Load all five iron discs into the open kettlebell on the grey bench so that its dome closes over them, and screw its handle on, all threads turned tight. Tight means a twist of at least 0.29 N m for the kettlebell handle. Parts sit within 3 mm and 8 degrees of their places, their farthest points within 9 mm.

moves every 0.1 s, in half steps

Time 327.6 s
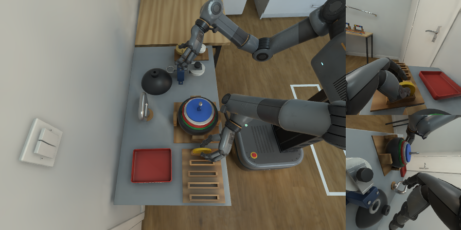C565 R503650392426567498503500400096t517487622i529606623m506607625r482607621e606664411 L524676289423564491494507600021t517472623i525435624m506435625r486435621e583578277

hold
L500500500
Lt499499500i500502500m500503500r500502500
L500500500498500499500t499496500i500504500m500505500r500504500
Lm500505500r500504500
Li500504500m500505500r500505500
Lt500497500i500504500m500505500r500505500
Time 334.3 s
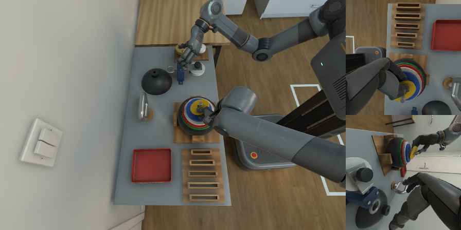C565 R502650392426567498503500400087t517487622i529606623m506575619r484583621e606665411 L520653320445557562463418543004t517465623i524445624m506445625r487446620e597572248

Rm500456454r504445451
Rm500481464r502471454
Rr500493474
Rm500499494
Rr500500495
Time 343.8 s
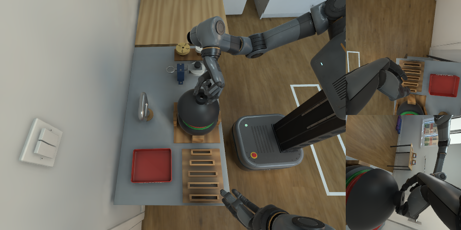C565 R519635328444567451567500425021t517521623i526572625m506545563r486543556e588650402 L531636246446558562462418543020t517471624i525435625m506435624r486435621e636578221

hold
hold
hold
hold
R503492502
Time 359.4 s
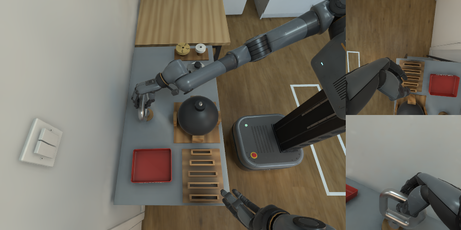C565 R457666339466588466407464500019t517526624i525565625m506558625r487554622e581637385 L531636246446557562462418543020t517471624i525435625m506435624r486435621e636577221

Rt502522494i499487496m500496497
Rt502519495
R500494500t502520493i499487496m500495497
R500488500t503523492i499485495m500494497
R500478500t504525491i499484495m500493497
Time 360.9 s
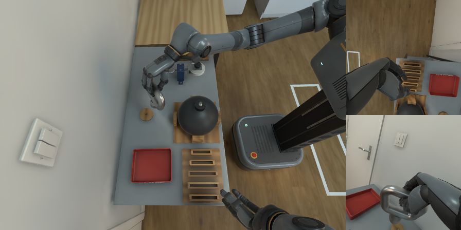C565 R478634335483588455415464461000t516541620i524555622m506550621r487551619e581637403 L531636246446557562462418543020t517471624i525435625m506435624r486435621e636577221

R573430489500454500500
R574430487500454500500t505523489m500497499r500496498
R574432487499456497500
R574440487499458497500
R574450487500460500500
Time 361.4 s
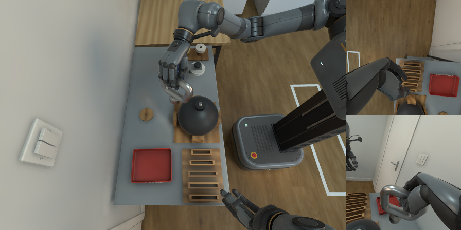C565 R499618331502588453437464431000t517541620i524555623m506549621r487550618e579632408 L531636246446558562462418543020t517471624i525435625m506435624r486435621e636577221

R574466487500464500500m500496498r500498500
R574480487498468499500
R570492487499472497500
R560496488499478497500
R543498492498484499500t504523490r500496498
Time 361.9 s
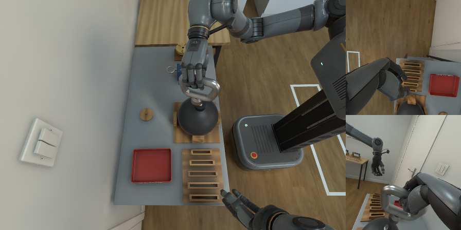C565 R517615328514588455457464417000t517541620i524555623m506549621r487551619e580634409 L531636246446558562462418543020t517471624i525435625m506435624r486435621e636577221

R530498496498488499500
R517496498
Rm500496497r500498499
hold
R500496500
hold
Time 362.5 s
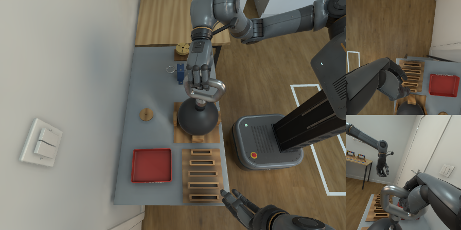C565 R520615327517588455460464416000t517541621i524555623m506548620r487550619e581636409 L531636246446558562462418543020t517471624i525435625m506435624r486435621e636577221

R502498501502500501500
R502500501504500500500
R503504499507500499500
R503508499512500500500
R503512499514500499500
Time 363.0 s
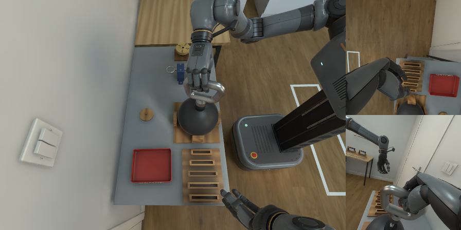C565 R520618327517591461460471413000t517541621i524555623m506548620r487550619e580635409 L531636246446558562462418543020t517471624i525435625m506435624r486435621e636577221

R501512498514500499500m500495496r500498500
R501510498512500500500
R502504501509500500500
hold
Ri499483493m500495497r500496499
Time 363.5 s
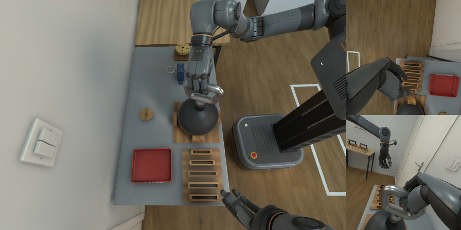C565 R520621327518593469460478411000t517541621i524555623m506548619r487551620e579633409 L531636246446558562462418543020t517471624i525435625m506435624r486435621e636577221

hold
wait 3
R503494499
R504494500
hold
hold
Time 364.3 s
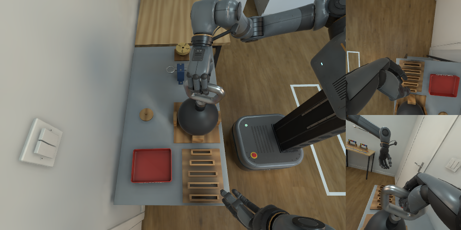C565 R520621327518593469460478411000t517541621i524555623m506548619r487550620e579633409 L531636246446558562462418543020t517471624i525435625m506435624r486435621e636577221

R501494503502500501500t503522490r500496498
R501496503
R501500503502500501500
R502504501
R502506501
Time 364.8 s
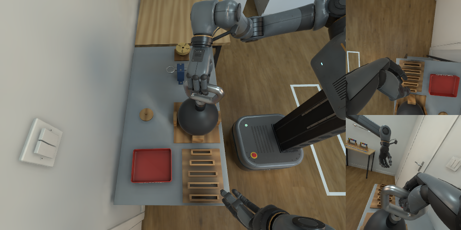C565 R520622327517594470460479411000t517540621i524555623m506548619r487550619e579633409 L531636246446558562462418543020t517471624i525435625m506435624r486435621e636577221

R502508501
R502508501
R502508501
R502504501
R502500501
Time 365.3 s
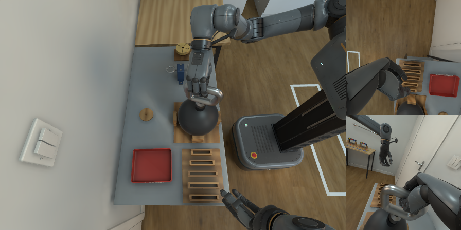C565 R520625327517594470460479411000t517541621i524555623m506548619r487550619e580634409 L531636246446557562462418543020t517471624i525435625m506435624r486435621e636577221

Rt503523490m500494496
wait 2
R502502501t502512496i499491497m500497498r500498499
Rt500499500i500499500m500500501r500499500
Ri500501500m500501500r500501500
R502500501t500499500i500501500m500502500r500502500
Rt500499500i500501500m500503500r500503500
Rt500498500i500502500m500503500r500503500
Rt500488501i501510500m500514502r499512501
Rt500482502i502519500m500521504r498517501
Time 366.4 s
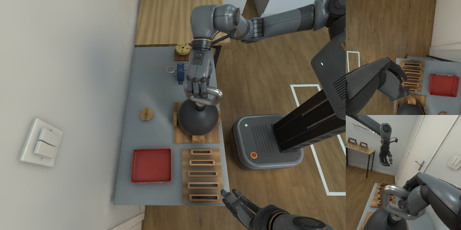C565 R520625327517594470460479411005t517536621i525561624m506554620r487555620e580635409 L531636246446557562462418543020t517471624i525435625m506435624r486435621e636577221

Rt500478502i502522501m500525504r498521501
Rt500478502i502520501m500523503r498521501
Rt500483501i501513501m500519501r499515501
Rt500489500r499514500
hold
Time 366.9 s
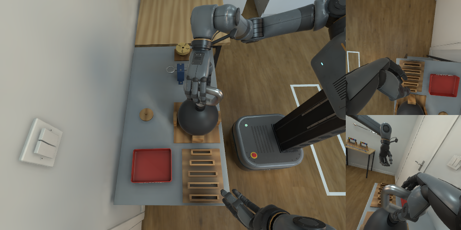C565 R520625327517594470460479411064t517507624i527588625m506587625r484584622e580635409 L531636246446557562462418543020t517471624i525435625m506435624r486435621e636577221

hold
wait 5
R500498500
hold
hold
R502498501
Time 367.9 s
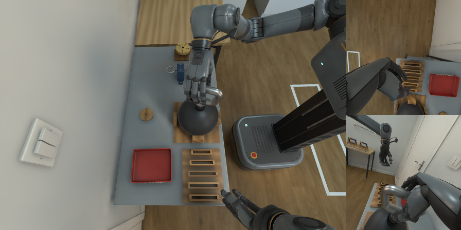C565 R520625327517594470460479411067t517505624i527588625m506589624r484589621e580634409 L531636246446557562462418543020t517471624i525435625m506435624r486435621e636577221

hold
R502496501501500503500
R505490498498502508500
R514484496495504513500
R520478493494506519500
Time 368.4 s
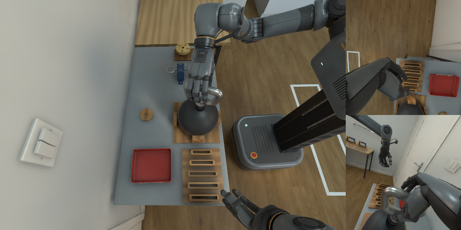C565 R521623327513594469460476412067t517505624i527588625m506589624r484589621e581636411 L531636246446557562462418543020t517471624i525435625m506435624r486435621e636577221

R520474493493508521500
R520474493493508521500
R520476493493508521500
R520476493492506523500
R517480494493506521500
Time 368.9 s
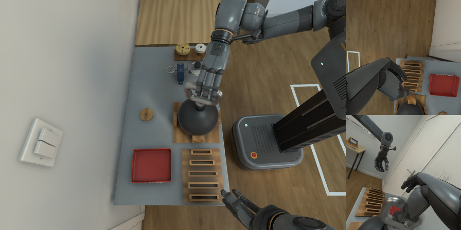C565 R526616325489592461460460417067t517505624i527588625m506589624r484589621e585641414 L531636246446557562462418543020t517471624i525435625m506435624r486435621e636577221

R515484494496504516500
R511488485497502510500
R506494469
R492500449
R470502435
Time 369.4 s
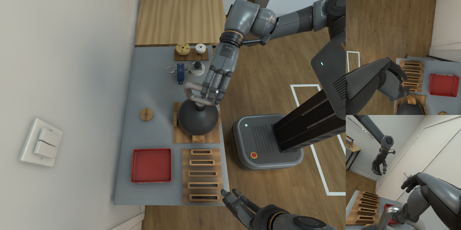C565 R528613318481589459462455419069t517503623i527588625m506589624r484589621e584642411 L531636246446558562462418543020t517471624i525435625m506435624r486435621e636577221

R448502438
R425502458
R418502490t499503500
R421502526
R437500554
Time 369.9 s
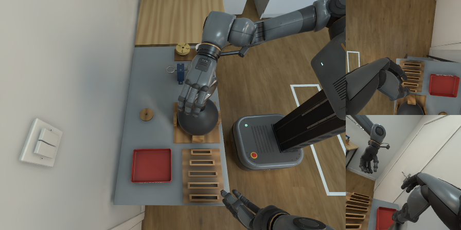C565 R509614311482590459462455419066t518505623i527588625m506589624r484589621e578633402 L531636245446557562462418543020t517471624i525435625m506435624r486435621e636577221

R461500577499502502500
R492500587 L499500502
R524502583
R554500563t499498500
R576500536t500497500
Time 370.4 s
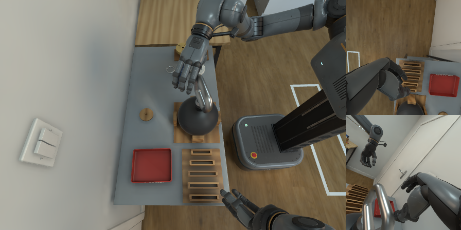C565 R510614331480589459462454420064t516507623i527588625m506589624r484589621e583637415 L531636246446557562462418543020t517471624i525435625m506435624r486435621e636577221

R584500502t500497500 L503500499
R581500470t501496500
R562500443 L501500498
R536500424t502499500
R503500417
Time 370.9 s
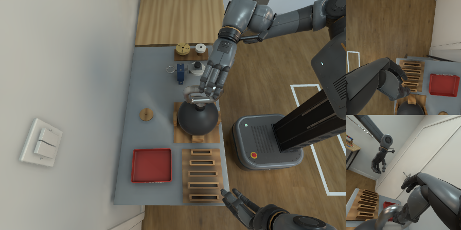C565 R527614325480589459462455419069t515503623i527588625m506589624r484589621e586642415 L531636246446558562462418543020t517471624i525435625m506435624r486435621e636578221

R469500420t502501501
R443500438t501502501
R425502466t501503501
R418502499t500504500
R422502532
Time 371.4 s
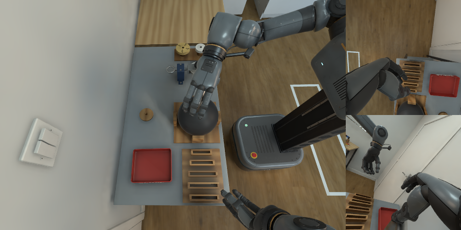C565 R513614309481590460462456419068t518504624i527588625m506589624r484589621e579634403 L531636245446557562462418543020t517471624i525435625m506435624r486435621e636578221

R440500560t499503500
R465500581
R499502587t498500499
R533500579t498498499
R560500557t498496499
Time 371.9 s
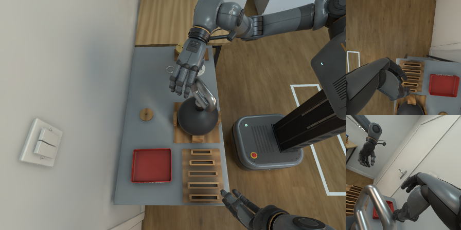C565 R507614329480589459462455420064t517508624i527588625m506589624r484589621e581635413 L531636246446557562462418543020t517471624i525435625m506435624r486435621e636578221

R579500531
R583500496t500496500
R578500464
R557500436t501498500
R529500420
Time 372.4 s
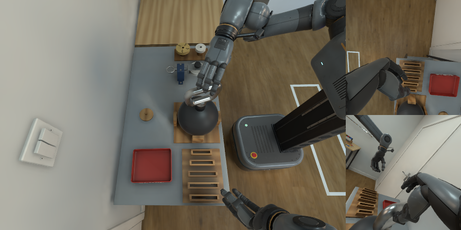C565 R527614326480589459462455420069t515503623i527588625m506589624r484589621e586642418 L531636246446558562462418543020t517471624i525435625m506435624r486435621e636578221

R496500417t502500500
R465500425
R438500444t502502501
R422502472t501503501
R418502506t500504501
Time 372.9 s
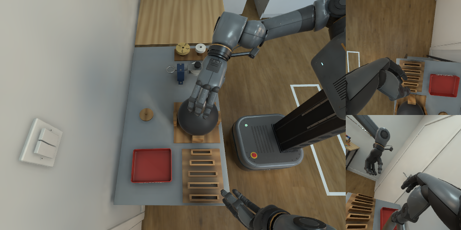C565 R516614309481590460462456419069t518503624i527588625m506589624r484589621e580635405 L531636245446557562462418543020t517471624i525435625m506435624r486435621e636577221

R424500540
R444500567t498502500
R473500584
R507502585
R540500576t498498499
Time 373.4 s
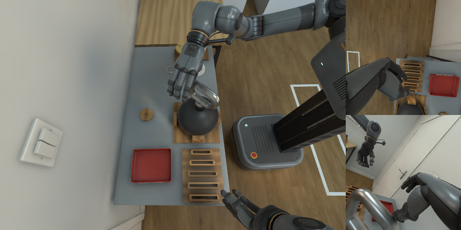C565 R504614323481589459462455420065t517507624i527588625m506589624r484589621e580633412 L531636245446557562462418543020t517471624i525435625m506435624r486435621e636578221

R564500553e533538547
R581500523t499497499
R583500487t500497500
R573500456t501497500
R553500443t502498500
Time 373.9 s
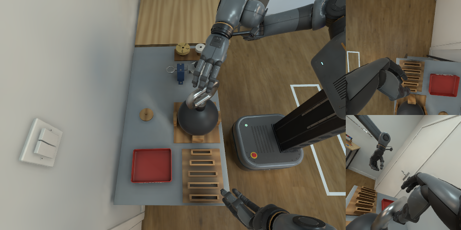C565 R524615329480589459462455420068t515504623i527588625m506589624r484589621e587641419 L531636246446557562462418543020t517471624i525435625m506435624r486435621e636577221

R531500446
R512500463t502500500
R503500483
Rt501502501
hold
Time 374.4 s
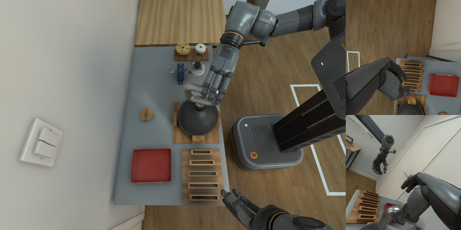C565 R529615321481589459462455419069t517503623i527588625m506589624r484589621e586642416 L531636246446557562462418543020t517471624i525435625m506435624r486435621e636577221

hold
Rt501502500
Rt501503500
R497502501
hold
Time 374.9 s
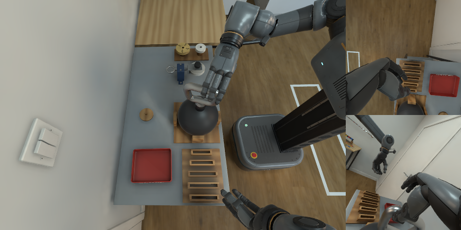C565 R528615321481589459462455419068t518504624i527588625m506589624r484589621e586642416 L531636246446557562462418543020t517471624i525435625m506435624r486435621e636577221

R498500499t500502500
Rt499502500
hold
hold
R498498503t499501500i500499500m500497500r500497500
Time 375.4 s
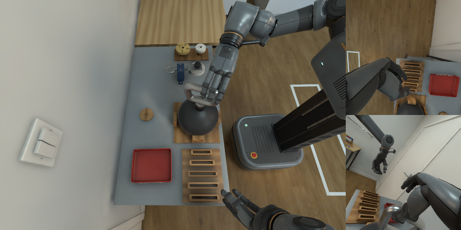C565 R528615321481589459462455419067t518505624i527588625m506589624r484589621e586641416 L531636246446557562462418543020t517471624i525435625m506435624r486435621e636577221

R495498509503498499500t499500500i499494500m500492500r501492500
R489500515508496498500i499490500m500488500r501488500
R483502518513494494500i499490500m500494500r501490500
R473506519521492491500i500496500m500495500r500495500
R469508519527490490500t500501500m500499500r500498500
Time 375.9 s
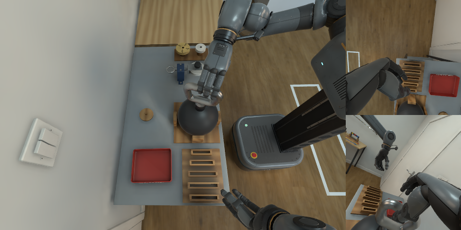C565 R524615325486594468464465414057t517505624i526578625m506579625r485577621e582635416 L531636246446557562462418543020t517471624i525435625m506435624r486435621e636577221

R473514515524490491500t500511500i500495499m500497500
R481518510518492492500t500502500i500497500
R490520506t500506500i500498500
R498522503t500505500
R501518503500500500500t500505500
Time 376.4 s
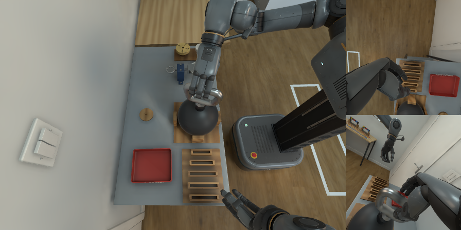C565 R520620328493598480467479408047t517512624i526575625m506576625r485576621e579630414 L531636246446557562462418543020t517471624i525435625m506435624r486435621e636577221

R499512502t500505500
Rt500510499i500494499m500497500
Rt501521496i499488498m500494499
Rt500501500i500501500m500501500
hold
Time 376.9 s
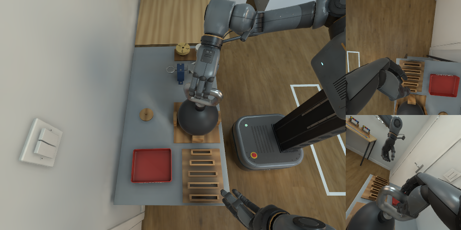C565 R520622328493598480467479408026t517528622i525568624m506572624r485576621e580631414 L531636246446557562462418543020t517471624i525435625m506435624r486435621e636577221

Rt499489502
Rt500495500
Rt500505500i500495500m500495500r500495500
Rm500495500
Ri499495500m500495500r500495500
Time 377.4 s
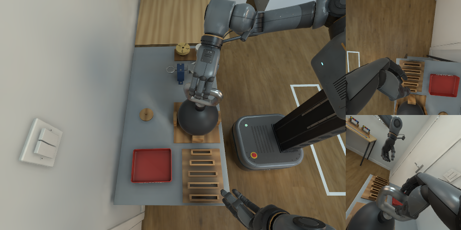C565 R520622328493598480467479408033t517522624i526571625m506572624r485573621e580631414 L531636246446557562462418543020t517471624i525435625m506435624r486435621e636577221

Rt500504500i499494500m500495500r500495500
Rt500504500m500495500r500495500
Rt500504500i499494500m500495500r500495500
Rt500504500i499494500m500495500r500495500
Rt500504500i499494500m500495500r500495500
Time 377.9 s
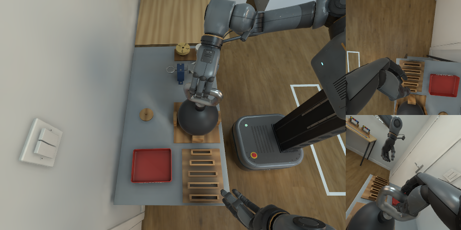C565 R520622328493598480467479408021t517527624i525565625m506565625r486566621e580631414 L531636246446557562462418543020t517471624i525435625m506435624r486435621e636577221

Rt500499500i500499500m500495500r500497500
Rt501508498i500494498m500499499
Rt502522492i499487495m500496497r500496499
Rt504534486i498480492m500492496r500494498
R502498501500508500500t504535484i498479491m500491496
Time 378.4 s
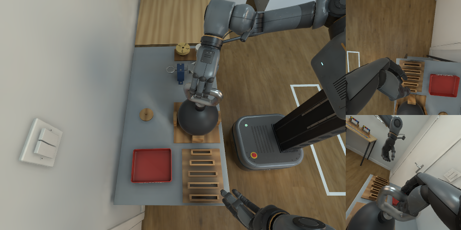C565 R520622328493598480467479408016t517530623i525562625m506563624r486564621e580631414 L531636246446557562462418543020t517471624i525435625m506435624r486435621e636577221

R503496499500522500500m500490496r500494498
R501494498500532500500i498479491
R501494498500536500500
R501494498500536500500
R501494498499536502500
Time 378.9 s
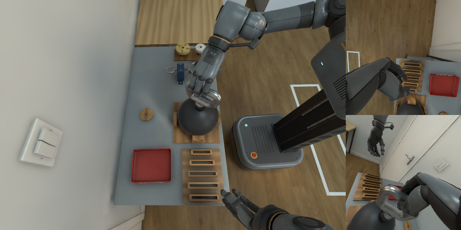C565 R520623327488598483443480420014t516531623i525561624m506563624r486564621e581633415 L531636246446557562462418543020t517471624i525435625m506435624r486435621e636577221

R500494500499536502500
R500494500500536500500
R500494500500538500500t507534485i499482492r501491497
R499494502500538500500
R499494502500538500500t510535485i499484494m500491497
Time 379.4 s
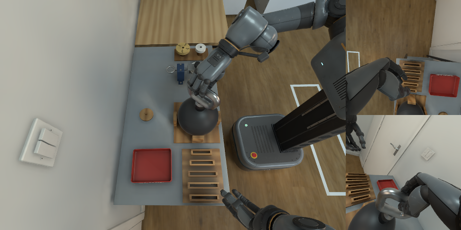C565 R520623327483598488420479444014t513530622i525559624m506563624r486567622e581633413 L531636245446557562462418543020t517471624i525435625m506435624r486435621e636577221

R499494502500538500500
R500494504500538500500
R500494504500540500500
R498494503501540498500
R500494504501540498500t512535485m500491496r501489496 L501498503
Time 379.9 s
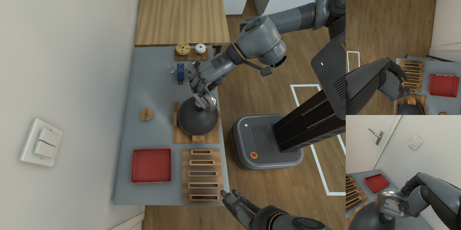C565 R519623327480598494406479473014t513530623i524558624m506563624r486568622e579632408 L531636245446557562462418543020t517471624i525435625m506435624r486435621e636577221

R500494504502532501500
hold
hold
R501494503500504500500
R502494501 L503498499
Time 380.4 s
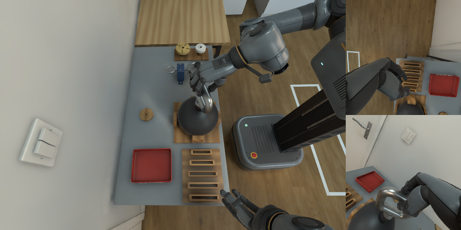C565 R519623327479598497403479486013t516530623i525559624m506562624r486566621e578631405 L531636246446557562462418543020t517471624i525435625m506435624r486435621e636577221

hold
R502496501500508500500
R500500500500518500500
R500502500500526500500
R498500499500530500500 L502500501
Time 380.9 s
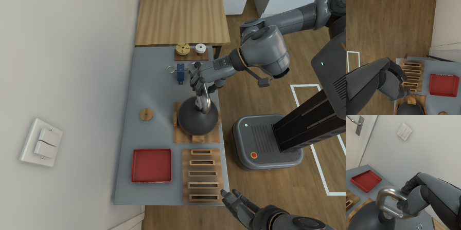C565 R519623328479598499402479497012t518532623i525559624m506562624r486565621e578631402 L531636246446557562462418543020t517471624i525435625m506435624r486435621e636577221

R498500499500524500500
hold
hold
hold
R500500500t505531486
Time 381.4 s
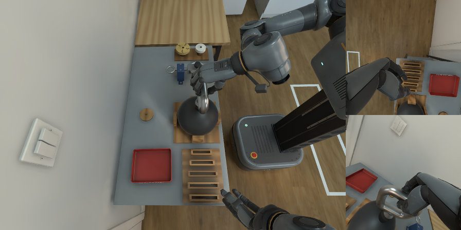C565 R519624328479598501402479507009t519533622i524557624m506560623r486564620e577630399 L531636246446558562462418543020t517471624i525435625m506435624r486435621e636577221

R498506499
R498508499
R498508499501502498500t504526488m500497499r500495498
R498510499501504498500i499487494r500495498
R498510499501506498500t503524489i499484494m500496499
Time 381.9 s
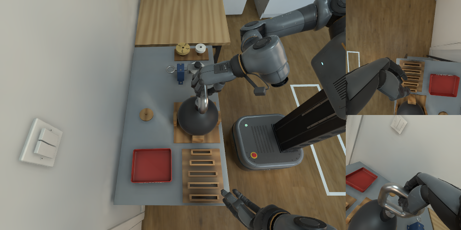C565 R519626328479598502403479508000t519541620i524555622m506555621r486558619e578631399 L532636246446557562462418543020t517471624i525435625m506435624r486435621e636577221

R496508500501514498500
R496506500501522498500t503521491
R496506500501526498500i499484493m500498500
R496506500501526498500r500497499
R496506502501516498500t505522490r500496499 L497500501
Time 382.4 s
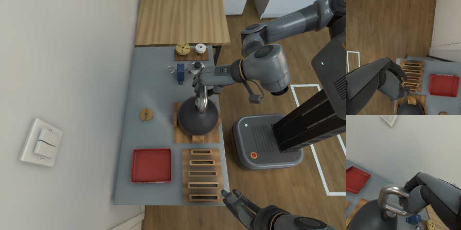C565 R519627327479598506406479526000t517542620i524553623m506552621r486559619e577630393 L532636245446557562462418543020t517471624i525435625m506435624r486435621e636577221

hold
R496504502501502498500m500498499
Rr500496499
Rt504517493i499489496r500497499 L499500502
Rt501506498i500496499m500500499r500499500
